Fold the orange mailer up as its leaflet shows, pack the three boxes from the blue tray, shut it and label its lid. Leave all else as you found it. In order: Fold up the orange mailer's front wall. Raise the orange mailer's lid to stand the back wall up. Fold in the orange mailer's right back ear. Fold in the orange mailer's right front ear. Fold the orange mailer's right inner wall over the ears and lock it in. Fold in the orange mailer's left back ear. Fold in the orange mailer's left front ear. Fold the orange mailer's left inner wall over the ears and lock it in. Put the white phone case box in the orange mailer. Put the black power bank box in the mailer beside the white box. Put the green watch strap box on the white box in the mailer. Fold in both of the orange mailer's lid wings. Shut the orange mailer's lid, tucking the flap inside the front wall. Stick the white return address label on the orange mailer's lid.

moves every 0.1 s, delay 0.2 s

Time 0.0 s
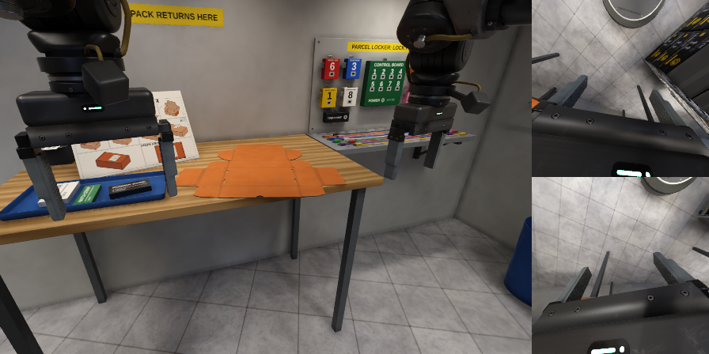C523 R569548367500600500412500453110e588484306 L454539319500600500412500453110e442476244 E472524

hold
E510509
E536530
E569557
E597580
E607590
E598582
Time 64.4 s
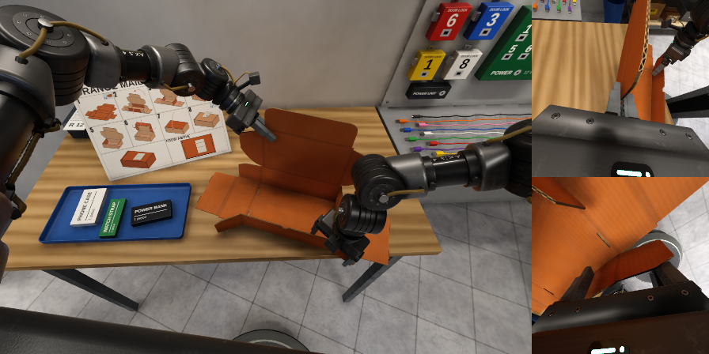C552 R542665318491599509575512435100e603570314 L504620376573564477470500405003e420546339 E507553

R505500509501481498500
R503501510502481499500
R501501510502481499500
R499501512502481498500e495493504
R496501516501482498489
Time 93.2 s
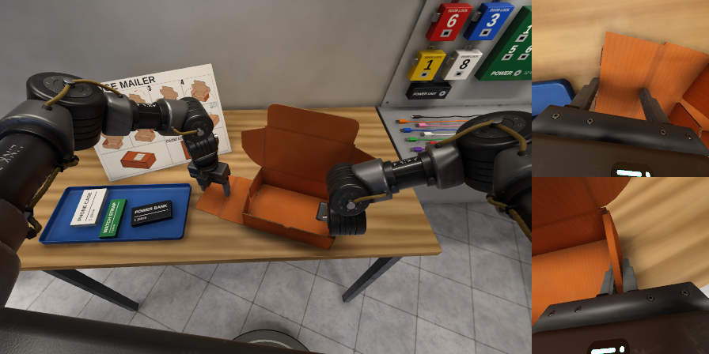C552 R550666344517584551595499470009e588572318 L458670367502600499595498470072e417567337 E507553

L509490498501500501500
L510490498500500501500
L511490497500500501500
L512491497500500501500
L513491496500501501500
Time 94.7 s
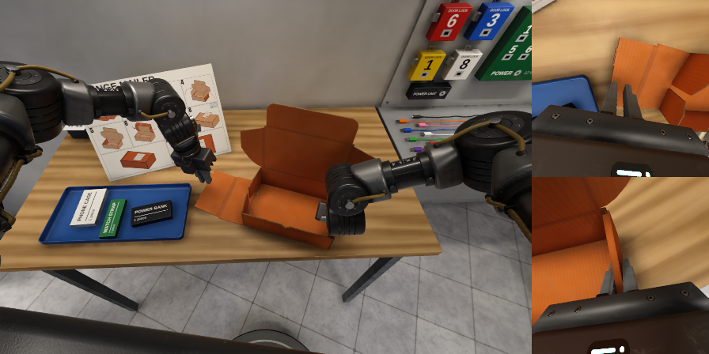C552 R549666344517584551595499470009e587572318 L449661370518598496594482470000e401561333 E507553

hold
hold
hold
hold
L501515499498500498500
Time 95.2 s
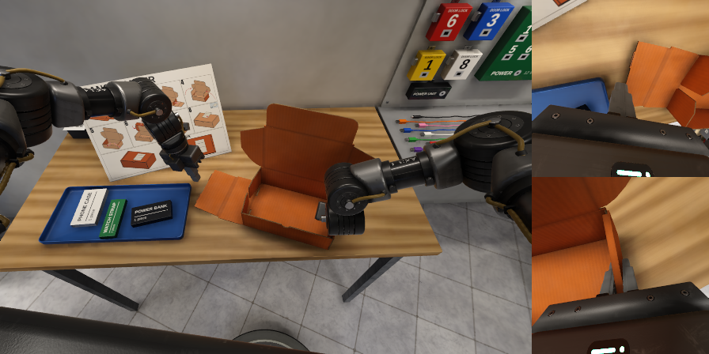C552 R549666344517584551595499470009e587572318 L444661372520598495593480471000e399562332 E507553

L501529499497500496500
L501530499498500496500
L502520500499500496500
L505510498499500496500
L508502498499500496500
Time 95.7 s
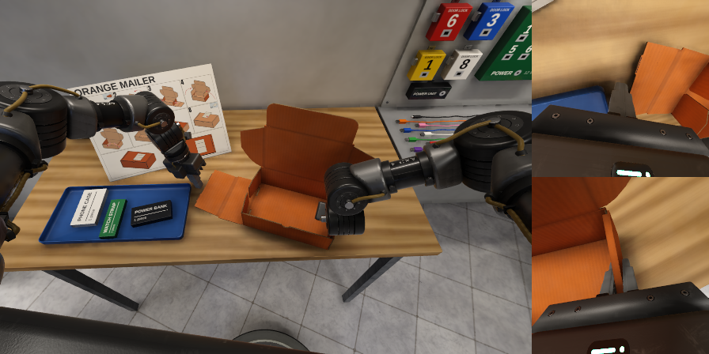C552 R549666344517584551595499470009e587572318 L445672371525596491592473471000e402570332 E507553

L510494497498500495500e497497499
L511489496498500493500e493494499
L511485497498500492500
L514484496498500493500
L519487496
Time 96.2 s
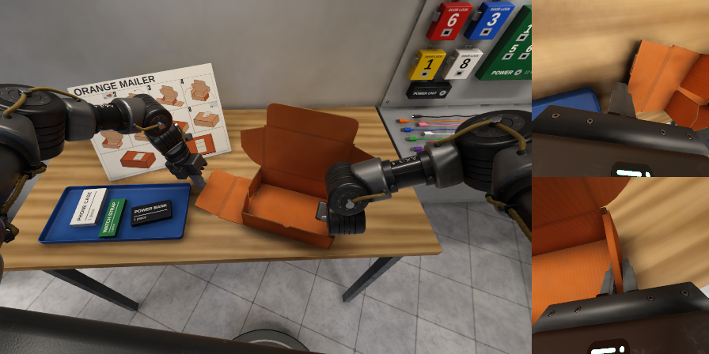C552 R549666344517584551595499470009e588572318 L449668370535593489589463472000e400568331 E507553

L524488496499500498500
L523485498
L521480499
L520477498502500499500
L520476496505499498510
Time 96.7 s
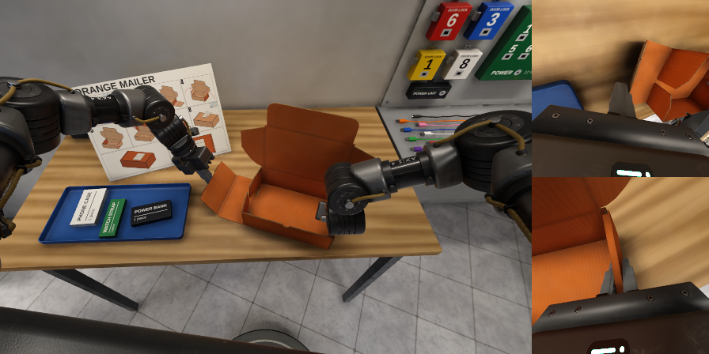C552 R549666344517584551595499469009e587572319 L458659369539591487587459473000e400565332 E507553

L522475495509498497507
L524476494511497496519
L528479493513497496500
L530483493515497497529
L532490492517496499500
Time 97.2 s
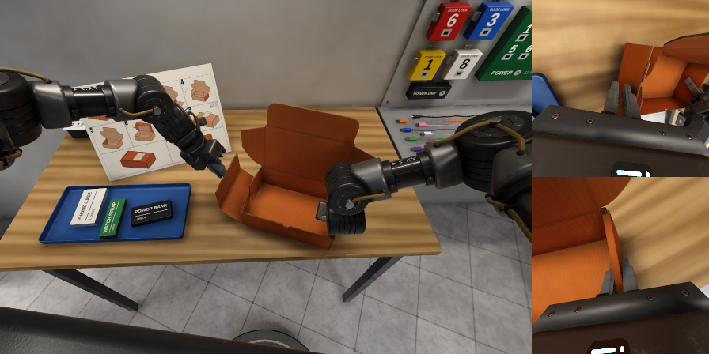C552 R549666344517584551595499470009e587572319 L470647366543590504586460469019e394561330 E507553

L530497492517496502520
L526503492517496505500
L521506494515496506500e527504510
L512505497509497505500
hold
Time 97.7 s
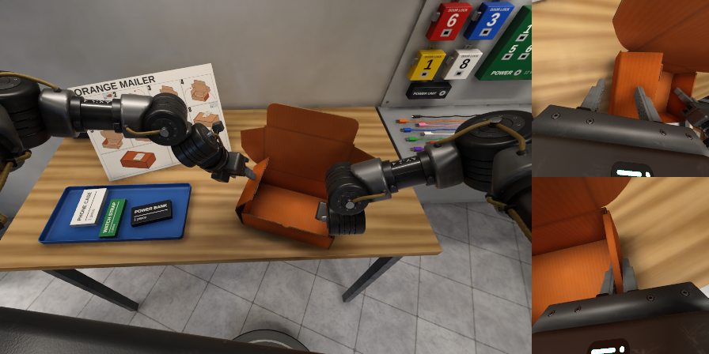C552 R549666344517584551595499470009e587572319 L486645361537585536591475465053e400563332 E507553

hold
hold
L502512503506499502507
L507522504511498504500
L508525504509498505500
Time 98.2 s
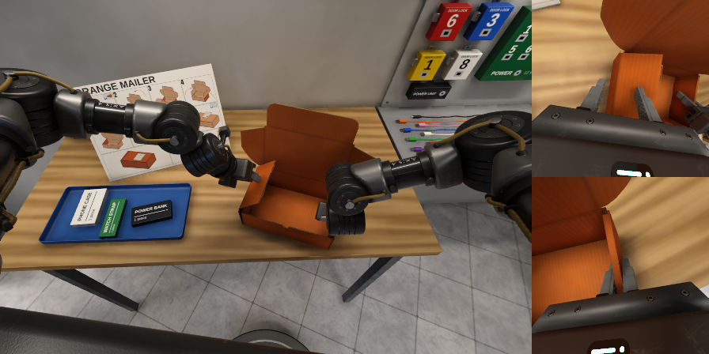C552 R549666344517584551595499470009e587572319 L487646362536584541591478466053e403565333 E507553

L508520505506498505485
L507518505504498505500
L506517505502498504478
L503516505501498504500
L501516504501499504491
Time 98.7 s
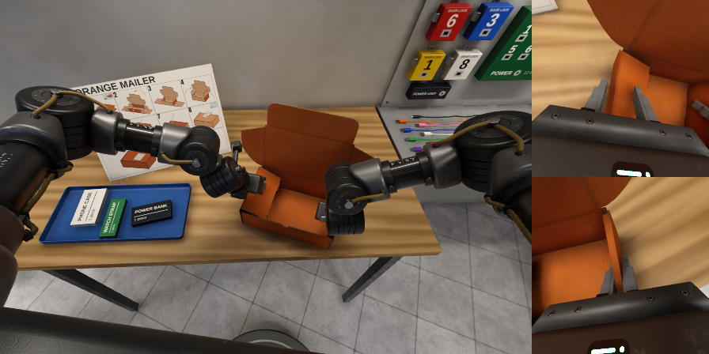C552 R549666344517584551595499469009e587572319 L491656363528581551594488467037e413573335 E507553

L498515503501499505500
L497515502501499505492
L496515502502498506500
L497515501501498506477
L495511502500499504500
